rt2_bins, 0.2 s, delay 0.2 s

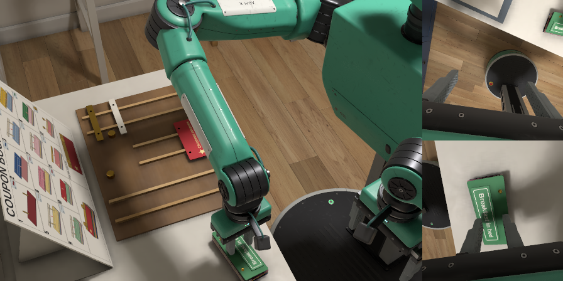R 524 57 50, 0 -1 -100, 100 -3 0, 33. L 401 280 233, 0 0 -100, 0 -100 0, 110. Base. Camera 905 539 1059, -36 -56 -75, -84 54 0

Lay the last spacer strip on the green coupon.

0 130 94 134 128 128 125 186 128 128 128 128 128 128 0 128 128 128
